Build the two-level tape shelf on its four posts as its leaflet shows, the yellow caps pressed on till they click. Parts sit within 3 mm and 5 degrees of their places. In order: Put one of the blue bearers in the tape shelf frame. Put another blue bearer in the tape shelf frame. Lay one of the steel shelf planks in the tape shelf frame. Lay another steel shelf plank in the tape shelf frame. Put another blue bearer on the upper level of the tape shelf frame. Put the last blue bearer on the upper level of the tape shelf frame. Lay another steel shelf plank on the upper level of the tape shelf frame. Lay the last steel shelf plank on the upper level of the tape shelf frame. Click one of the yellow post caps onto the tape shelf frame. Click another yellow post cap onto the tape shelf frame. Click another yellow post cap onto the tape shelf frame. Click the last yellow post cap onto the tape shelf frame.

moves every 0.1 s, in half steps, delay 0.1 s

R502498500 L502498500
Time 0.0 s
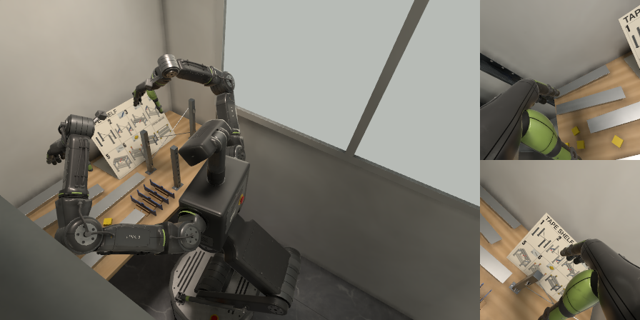C543 R421669497500600500406500535096t515488623i521606624m504606625r487607622l472604602e494657533 L377678421500600501594500465096t515512623i521394624m504394625r487393622l472396602e413667346

R502496500 L502496500
R502488500e500490500 L502488500e500490500
R502476498e500476500 L502476498e500478498
R502466498e500466500 L502466498e500466498
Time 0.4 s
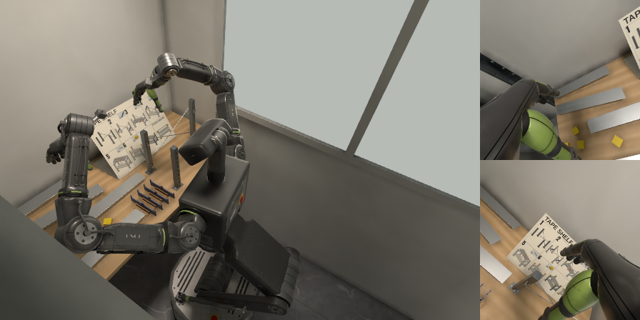C543 R421667497500600500406500535096t515488623i521606624m504606625r487607622l472604602e493656533 L377676421500600501594500465096t515512623i521394624m504394625r487393622l472396602e413666346

R502458498e500460500 L502458500e500460500
R502450500e498456498 L502450500e500456504
R502448500e498456496 L502448500e500456504
R502454500e500458498 L502454500e500458502
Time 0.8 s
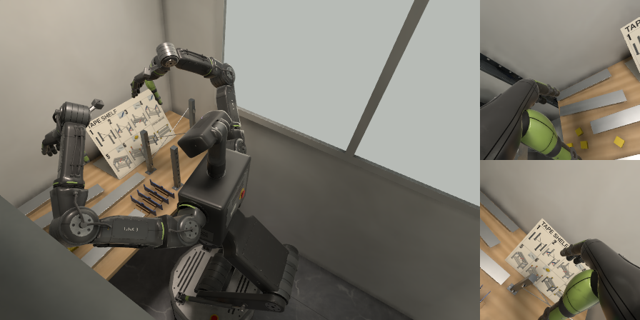C543 R421657497500600500406500535096t515488623i521606624m504606625r487607622l472604602e493648533 L377667421501600501594500465096t515512623i521394624m504394625r487393622l472396602e413658347

R502458500e500460500 L502458500e500460500
R502458498e500460500 L502458498e500460500
R502458498e500460500 L502456498e500460500
R502456500e500460500 L502456500e500458500
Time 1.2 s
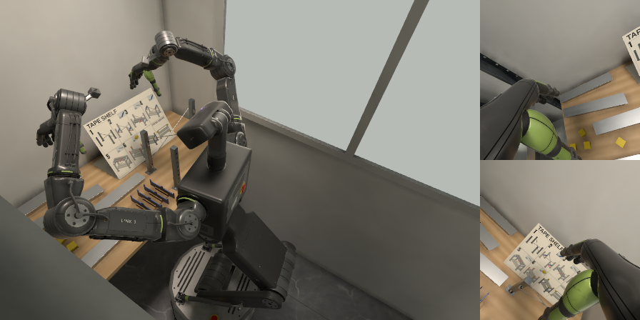C543 R421648497500600500406500535096t515488623i521606624m504606625r487607622l472604602e493639532 L377657421501600501594500465096t515512623i521394624m504394625r487393622l472396602e413649347

R502458500e500460502 L502458500e500458500
R502458500e500460502 L502458500e500458498
R504458498e502458500 L502458498e500458498
R504458498e502458500 L504456498e500458500
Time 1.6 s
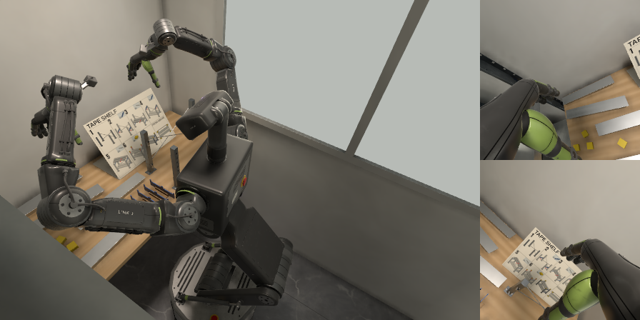C543 R420639497500600500406500535096t515488623i521606624m504606625r487607622l472604602e493629532 L377648421500600501594500465096t515512623i521394624m504394625r487393622l472396602e414639347

R502456498e500458500 L504456498e500460500
R502454500e498460500 L502456500e500458502
R502458500e500460500 L502458500e500460500
R502462500e500460502 L502458500e500460500
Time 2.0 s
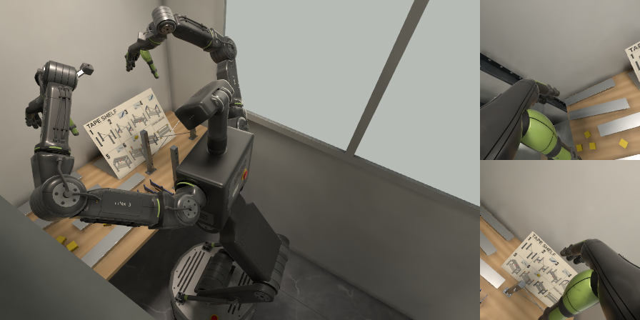C543 R421629497500600500406500535096t515488623i521606624m504606625r487607622l472604602e493620532 L377639421501600501594500465096t515512623i521394624m504394625r487393622l472396602e414630347

R504458498e500460500 L502458498e500460500
R504458498e500460500 L502458498e500460500
R504462498e500462502 L504462498e498462498
R502470500e502464506 L504470500e498464496
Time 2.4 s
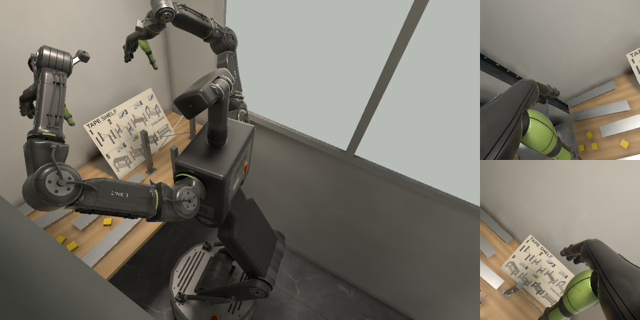C543 R421621497500600500406500535096t515488623i521606624m504606625r487607622l472604602e493611532 L377630421501600501594500465096t515512623i521394624m504394625r487393622l472396602e414621347

R502480500e502474504 L502480500e498476496
hold
hold
hold
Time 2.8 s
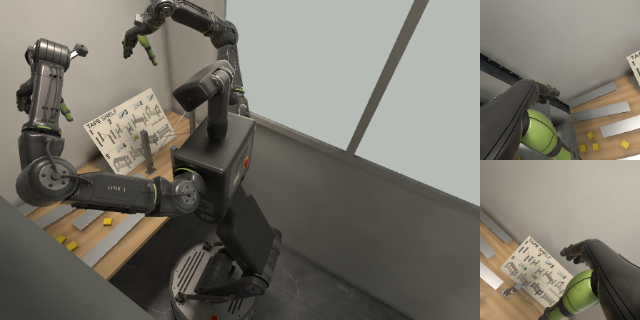C543 R420618497500600500406500535096t515488623i521606624m504606625r487607622l472604602e494606533 L377627421500600501594500465096t515512623i521394624m504394625r487393622l472396602e413616346

R504494498
hold
R504498500
R514504501498498504500
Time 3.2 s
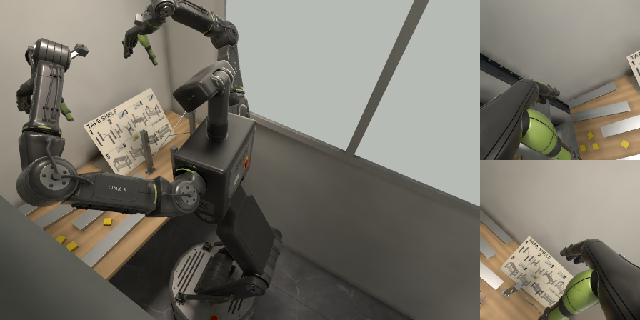C543 R421617497500600500406500535096t515488623i521606624m504606625r487607622l472604602e494606533 L377627421500600501594500465096t515512623i521394624m504394625r487393622l472396602e413616346

R532510504495498508500
R557520510493496516500
R579530516488492521500
R597538519486490525500
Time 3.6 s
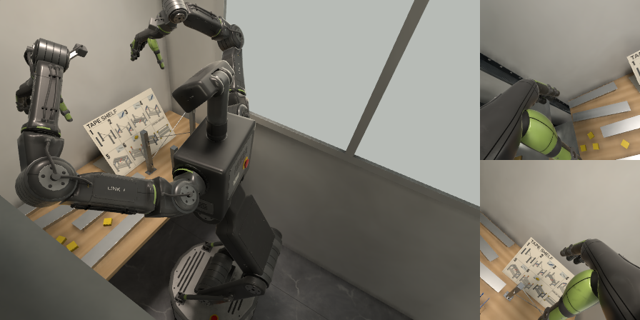C543 R429621498491600496406493533096t515488623i521606624m504606625r487607622l472604602e500611539 L377627421501600501594500465096t515512623i521394624m504394625r487393622l472396602e413616346

R603542520486490525500
R603544520484490525500
R601544518484490525500
R601544518484490527500
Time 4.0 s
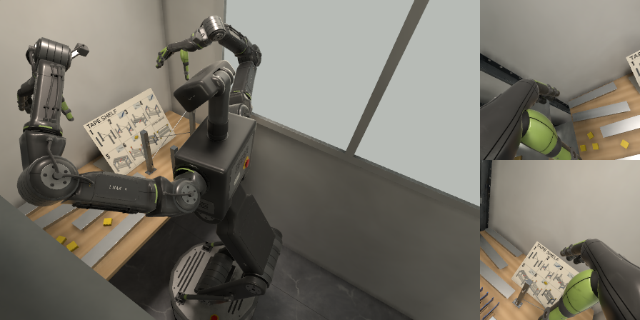C543 R450631502472594483407477527096t515488623i521606624m504606625r487607622l472604602e521633552 L377627421500600501594500465096t515512623i521394624m504394625r487393622l472396602e413616346

R601544518484488527500
R603546518486488525500e592664471
R504500500502500498500 L506496504
R508504503500500500500
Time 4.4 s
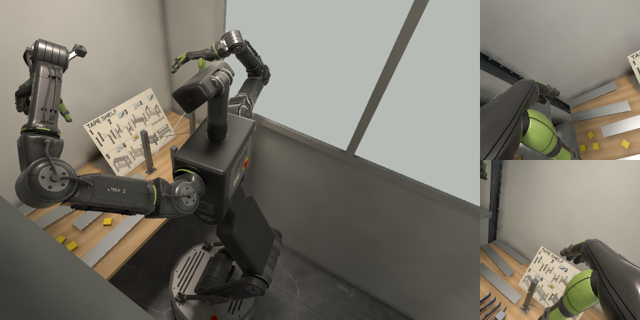C543 R461636503462590476409468525096t515488623i521606624m504606625r487607622l472604602e534654554 L376627420501600501594500465096t515512623i521394624m504394625r487393622l472396602e413616346

hold
hold
hold
R502498500
B499504492
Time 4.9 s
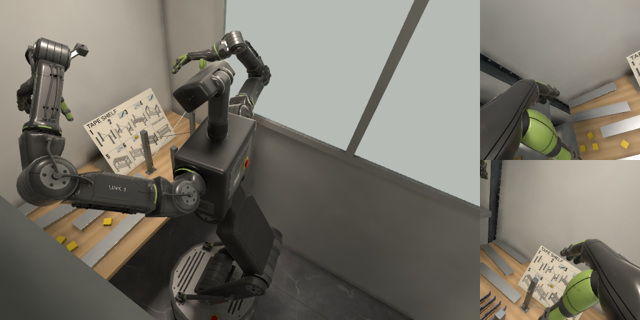C543 R462637504462589476409468525096t515488623i521606624m504606625r487607622l472604602e535655554 L377627421500600501594500465096t515512623i521394624m504394625r487393622l472396602e413616346

B497512476
B496521458
B495528446
B495532440
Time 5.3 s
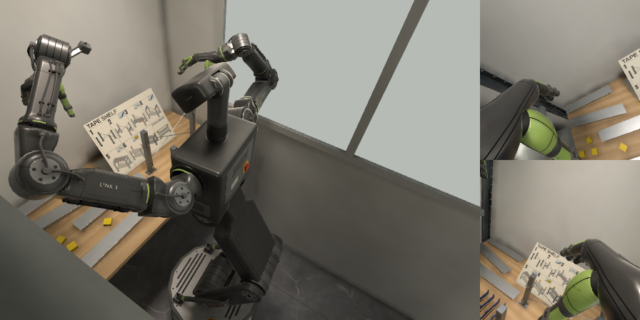C543 R469637502460589479411468534096t515488623i521606624m504606625r487607622l472604602e543655546 L377627427500600500590500456096t515512623i521394624m504394625r487393622l472396602e407616347

B495532439
B495529445
B496523456
B498515471
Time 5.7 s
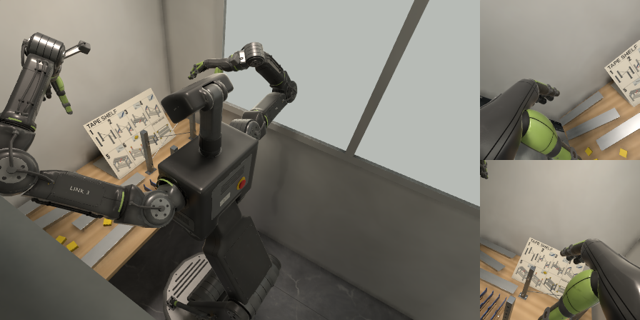C543 R479637490457590488419468549096t515488623i521606624m504606625r487607622l472604602e564655519 L375627434501600501580500440096t515512623i521394624m504394625r487393622l472396602e389616353

hold
hold
hold
hold
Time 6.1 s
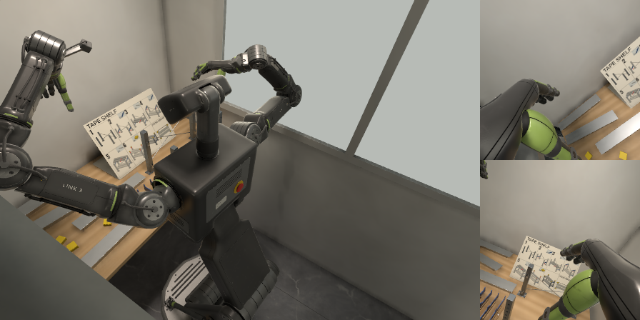C543 R480637490457589488420468551096t515488623i521606624m504606625r487607622l472604602e565655516 L375627436501600501579500439096t515512623i521394624m504394625r487393622l472396602e388616354

hold
hold
hold
hold
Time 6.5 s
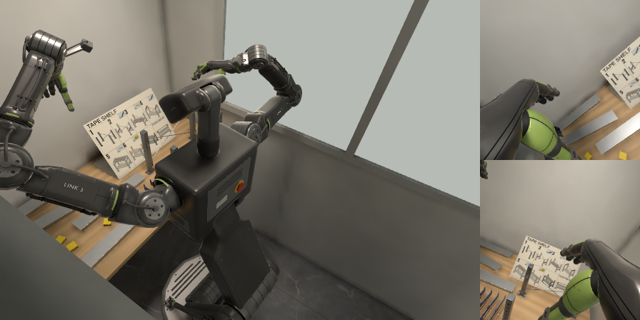C543 R480637490457589488420468551096t515488623i521606624m504606625r487607622l472604602e565655516 L375627436501600501579500439096t515512623i521394624m504394625r487393622l472396602e388616354

hold
hold
R510502497500498504500
R523508494500498506500
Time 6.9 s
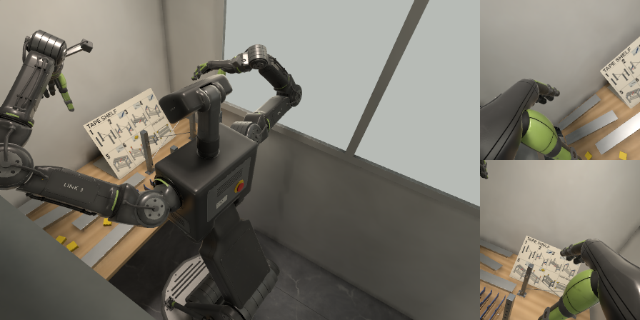C543 R481637490457589488420468551096t515488623i521606624m504606625r487607622l472604602e565655516 L375627436501600501579500439096t515512623i521394624m504394625r487393622l472396602e388616354

R543518491497496512500
R561524491497494518500e545596457
R577532490494492522500e553622432
R587538489494492524500e543636413
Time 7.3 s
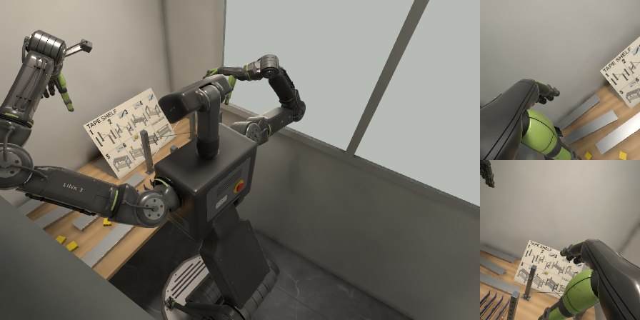C543 R491642489447584485422460549096t515488623i521606624m504606625r487607622l472604602e571669511 L375627436501600501579500439096t515512623i521394624m504394625r487393622l472396602e388616354

R589538489494492526500e521642407
R585538488494490526500e503628402
R575534490496490522500e490604415
R565528491497492518500e478576440
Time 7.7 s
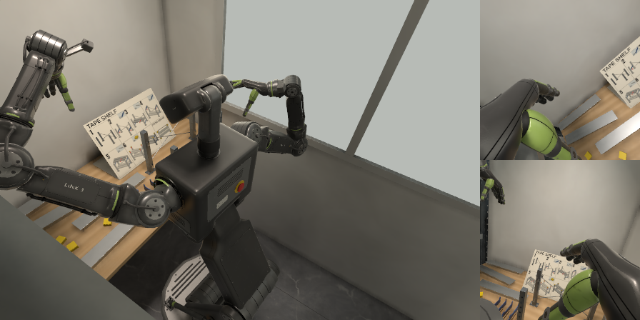C543 R512651486432569477430446546096t515488623i521606624m504606625r487607622l472604602e576705486 L376627436501600501579500439096t515512623i521394624m504394625r487393622l472396602e388616354

R547520493497494512500
R526512496498496506500
R512504499498498502500
hold
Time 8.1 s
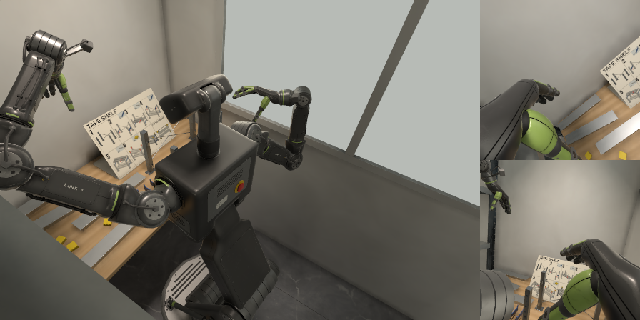C543 R519654485428564474432442545096t515488623i521606624m504606625r487607622l472604602e573712481 L375627436501600501579500439096t515512623i521394624m504394625r487393622l472396602e388616354

R498498498500500500500
hold
hold
B500498494
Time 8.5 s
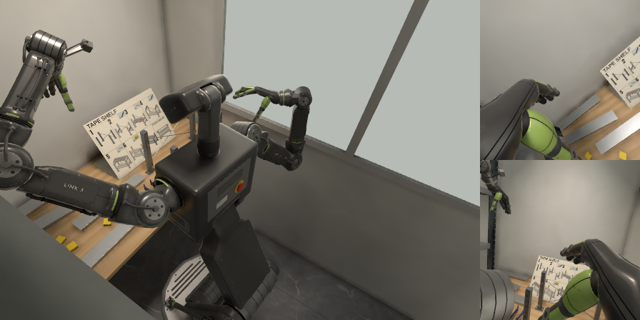C543 R519654485428564474432442545096t515488623i521606624m504606625r487607622l472604602e573713480 L375627436501600501579500439096t515512623i521394624m504394625r487393622l472396602e388616354

B500495483
B501491470
B501488458
B501485448
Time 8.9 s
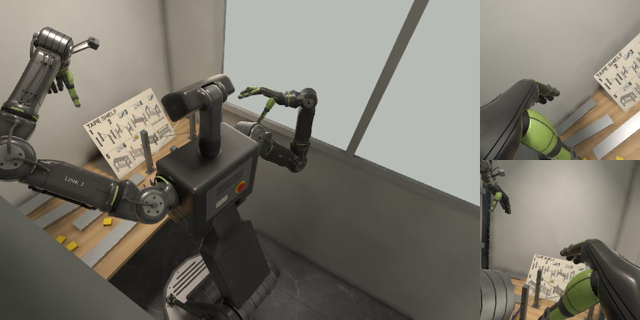C543 R525654484426564479435442549096t515488623i521606624m504606625r487607622l472604602e578713478 L379627445501600501575500434096t515512623i521394624m504394625r487393622l472396602e387616361

B500483441
B500481434
B501479429
B501478425
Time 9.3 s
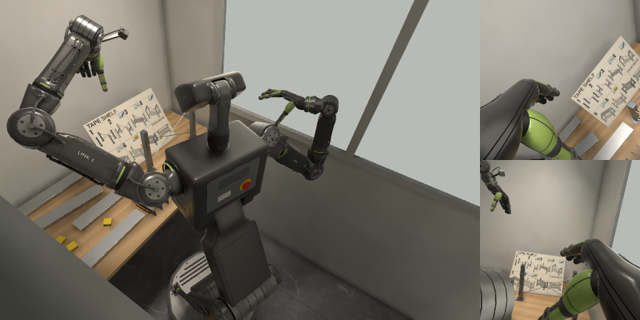C543 R545654484424564493446442560096t515488623i521606624m504606625r487607622l472604602e594713468 L394627473501600501561500421096t515512623i521394624m504394625r487393622l472396602e385616386

B500478425
B500479425
B501480430
B501481435
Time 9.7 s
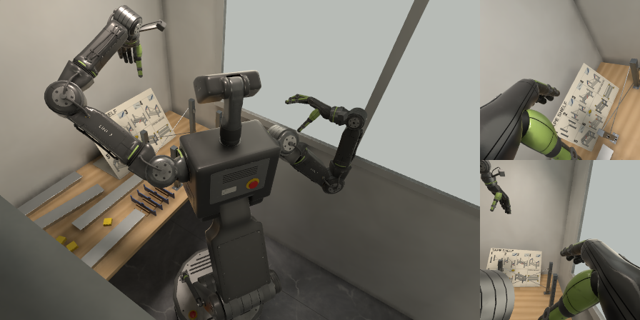C543 R571654476424564513463442572096t515488623i521606624m504606625r487607622l472604602e616713445 L422627504501600500539500408096t515512623i521394624m504394625r487393622l472396602e393616426

B500483443
B500486450
B501489461
B501492473
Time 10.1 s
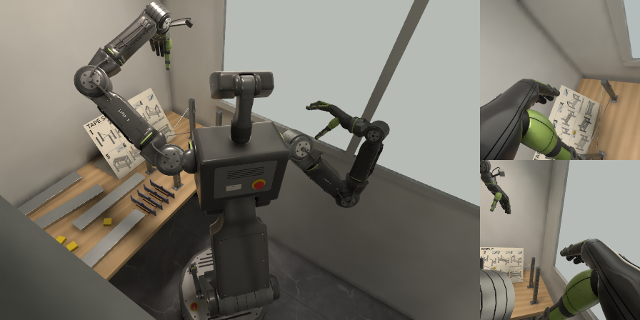C543 R584654469427564523474442577096t515488623i521606624m504606625r487607622l472604602e624713434 L441627518501600500525500403096t515512623i521394624m504394625r487393622l472396602e400616443

B500496485
hold
R496498498
hold
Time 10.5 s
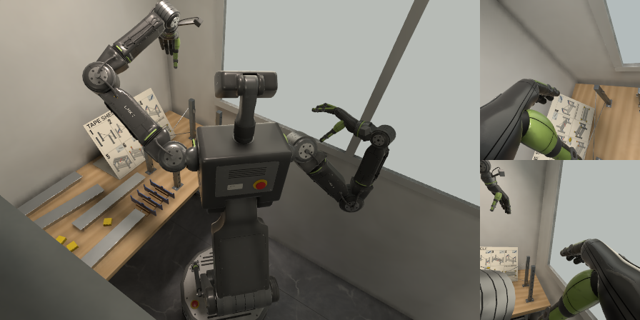C543 R587654466428564526477442578096t515488623i521606624m504606625r487607622l472604602e626713428 L446627521501600500521500402096t515512623i521394624m504394625r487393622l472396602e403616450

hold
hold
hold
Li501500500r500507501l500501500
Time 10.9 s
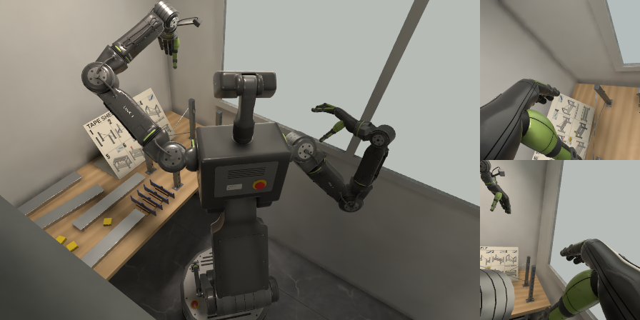C543 R587654466428564526476442578096t515488623i521606624m504606625r487607622l472604602e626713428 L446627521501600500521500402096t515512623i521394624m504394625r487393622l472396602e403616449

Li502500500m501500500r500533498l502518507
Lm502500500r502561474l505549500
Li502500500r502555453l507563475
Lr504532452l506545452
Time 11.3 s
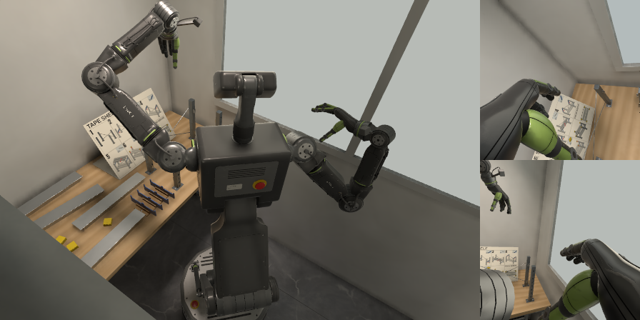C543 R587654466428564526476442578096t515488623i521606624m504606625r487607622l472604602e626713428 L446627521501600500521500402096t515512623i523395624m506394625r488453598l475445602e403616450

Lr502506471l504517461
Lr500501491l500499481
Lr500500498l500498495
L494504496t500490501i500514501m500511500r500500496l500499496
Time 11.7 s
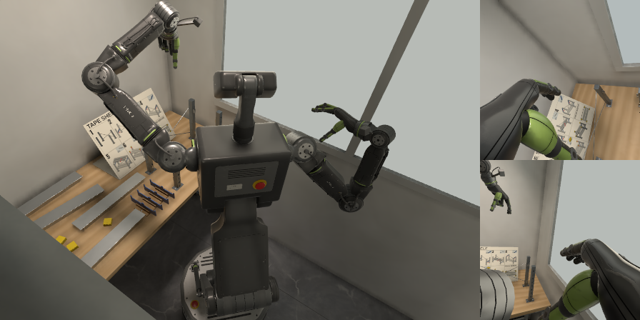C543 R587654466428564526476442578096t515488623i521606624m504606625r487607622l472604602e626713428 L446627521501600500521500402096t515512623i524395624m506394625r490460570l478461563e403616449

L491512489500502500500t500488501i500515501m500512500r500500496
L485528481500508500500t500487501i500513500m500512500
L476552470500514500500t500488500i500511500m500512500
L469570462500518500500t500487500i500512500m500512500
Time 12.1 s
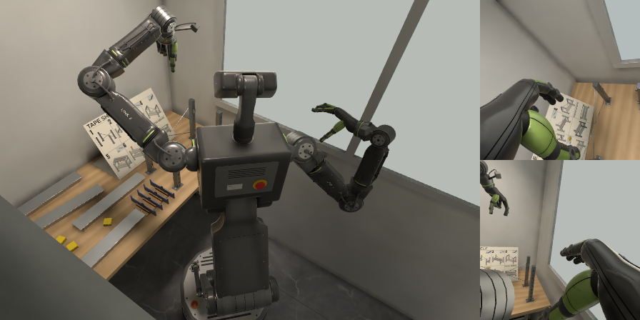C543 R588654467428564526476442578096t515488623i521606624m504606625r487607622l472604602e626713428 L444632518500600500517500402076t515499624i524410625m506407625r490460566l478461560e400619447

L463582457500522498500t500488500i500512500m500512500
L461586455500524498500t500488500i500512500m500512500
L461588453498526500500t500489500i500512500m500512500e455570432
L462586451498528500500t500490500i500512500m500512500e463570427
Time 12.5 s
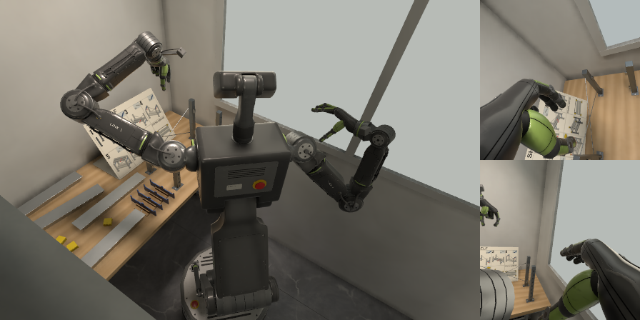C543 R587654466428564526476442578096t515488623i521606624m504606625r487607622l472604602e626713428 L436650508501600501501501400046t515484624i524426626m506422625r490460566l478461560e388633437

L462586451500528500500t500491500i500506500m500512500e470574421
L459586453500528500500t500491500i500505500m500505500
L459586453498528500500t500497500m500505500
L461586453498526500500t500496500
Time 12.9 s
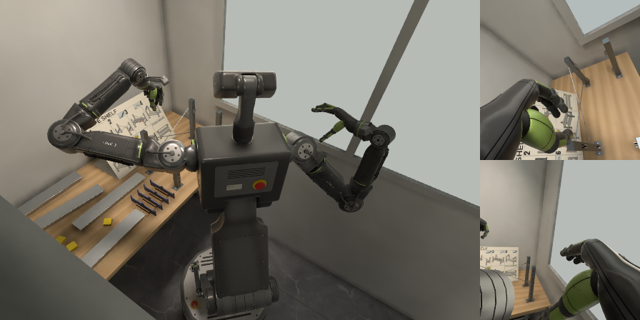C543 R587654466428564526476442578096t515488623i521606624m504606625r487607622l472604602e626713428 L427670498500600500479500402024t515473625i524435626m506434625r490460566l478461560e381649420

L466586451500524500500t500494499i499504499m500505499r500500499
L470588452500520500500t500497500i500500499m500501500
L472588452500518500500t500499500i500499500
L471588454500516500500e524542424
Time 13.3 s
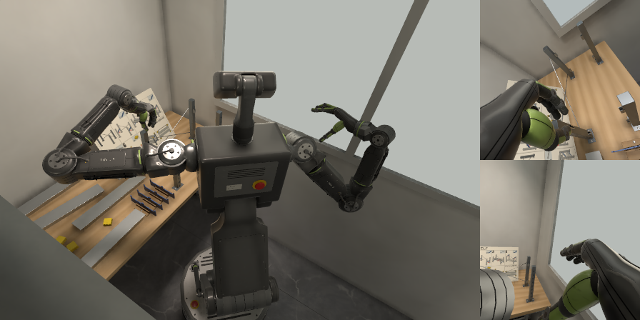C543 R587654466428564526476442578096t515488623i521606624m504606625r487607622l472604602e626713428 L420689487500600500463500407017t515469624i523438625m506437625r490460566l478461560e382662401

L473590454500514500500e528538428
L478588452500512500500r500500501e531530432
L480590450498510500500e533524438
L482588448498508500500
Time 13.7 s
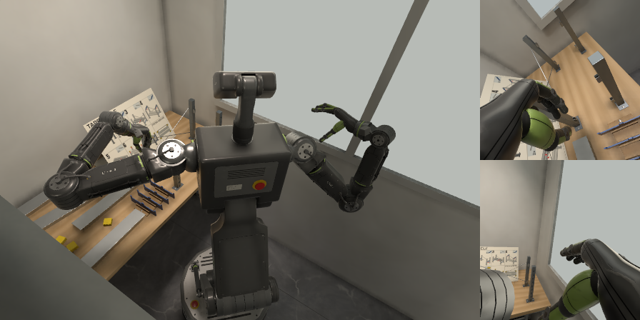C543 R587654466428564526476442578096t515488623i521606624m504606625r487607622l472604602e626713428 L414709476501600500454501411019t515470624i524436625m506437625r490460566l478461560e388670384

L486586445500508502500
L493584437500508502500
L499580434500506500500e549516438
L505574430e555516440
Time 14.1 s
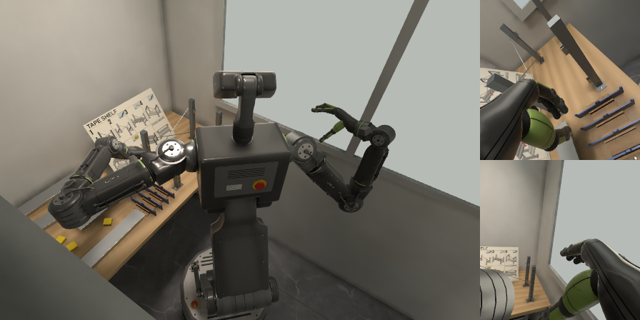C543 R587654466428564526476442578096t515488623i521606624m504606625r487607622l472604602e626713428 L411729463500600500449500414019t515470624i524436625m506437625r490460566l478461560e396673371

L512568427e559508442
L516566427e558502446
L514562441e539490465
L509554463e511478487
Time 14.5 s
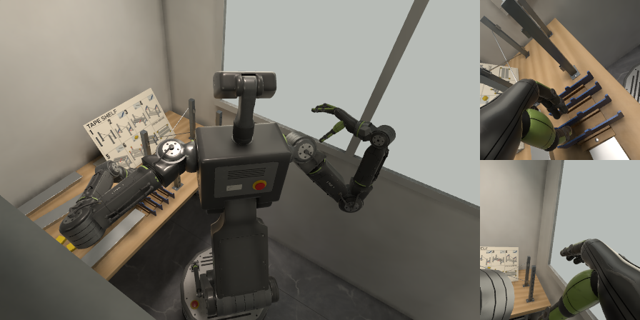C543 R587654466428564526476441578096t515488623i521606624m504606625r487607622l472604602e626713428 L414745447500600500448500414019t515470624i524436625m506437625r490460566l478461560e409676358

L503542484e496490504
L500526498e496502504
L500510504
hold
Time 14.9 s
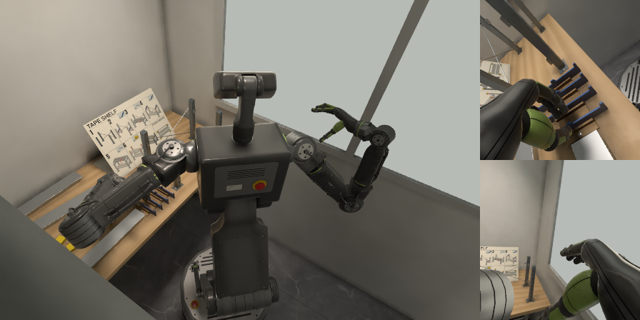C543 R587654466428564526476442578096t515488623i521606624m504606625r487607622l472604602e626713428 L415753443500600500448500414019t515470624i524436625m506437625r490460566l478461560e410674357

hold
hold
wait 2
L498498504
hold
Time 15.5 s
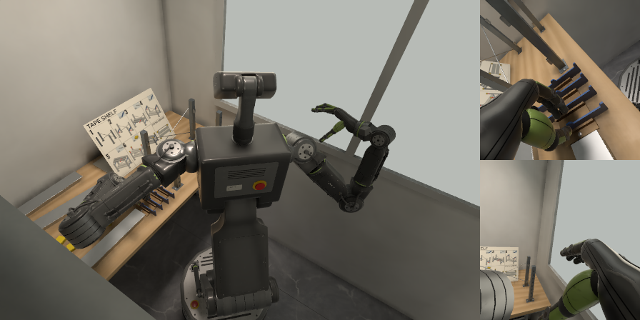C543 R587654466428564526476442578096t515488623i521606624m504606625r487607622l472604602e626713428 L415753443500600500448500414019t515470624i524436625m506437625r490460566l478461560e409674357

hold
hold
L500502502t500497499i500502499m500502499r500500499
L496506502t501490498i499505499m500505498r500500498l501500499
L494508502t500496499i500502499m500502499r500500499l501500500
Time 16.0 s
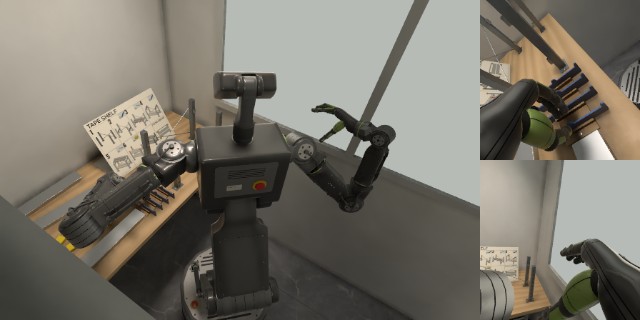C543 R587654466428564526476442578096t515488623i521606624m504606625r487607622l472604602e626713428 L414753444500600500448500414018t515470624i524436625m506437625r490460566l478461560e409674358

L496508502t501490497i499504499m500504498r500500498l501500498
L498510502t499505501i501499501m500498501r500500501l500500501
L498510502
L498510502t499507502
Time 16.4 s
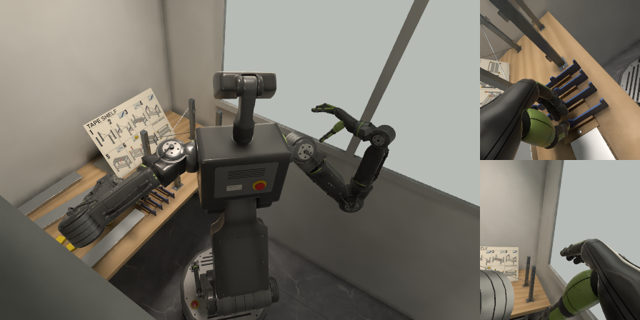C543 R587654466428564526476442578096t515488623i521606624m504606625r487607622l472604602e626713428 L413755444500600500448500414006t516461622i523440624m506441624r490460565l479461558e408674358

L500510502
L500510502
L500510502
L500510502
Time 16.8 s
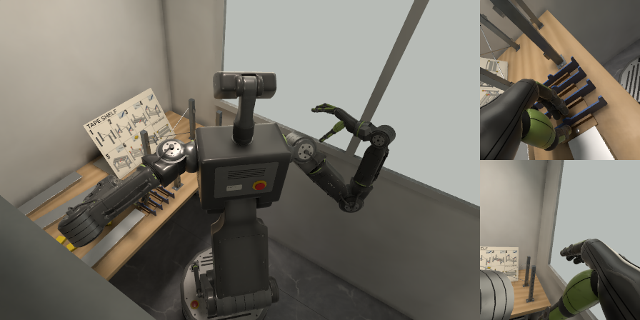C543 R587654466428564526476442578096t515488623i521606624m504606625r487607622l472604602e626713428 L413757444500600500448500414015t515468624i524438625m506438625r490460566l479461560e408675359

L500510502
L500512500
L500512500e506512498
L500510502e506512496
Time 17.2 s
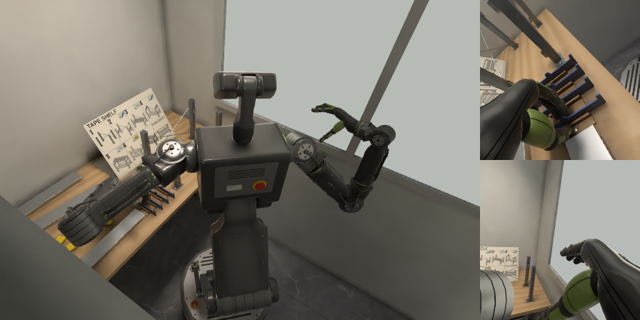C543 R587654466428564526476442578096t515488623i521606624m504606625r487607622l472604602e626713428 L413760443500600500448500414015t515468624i524438625m506438625r490460566l479461560e407676360

L500508502e500504500
L500506502
L500502502
hold
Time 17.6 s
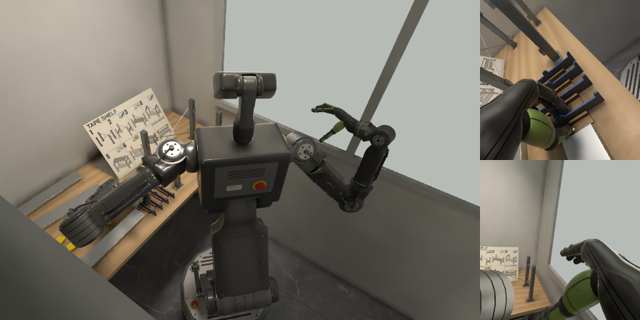C543 R587654466428564526476442578096t515488623i521606624m504606625r487607622l472604602e626713428 L413762443500600500448500414015t515468624i524438625m506438625r490460566l479461560e407677360

hold
Lt500495500i500505500m500504500
hold
Li499506500m500504500
Lt500496500i499506500m500504500
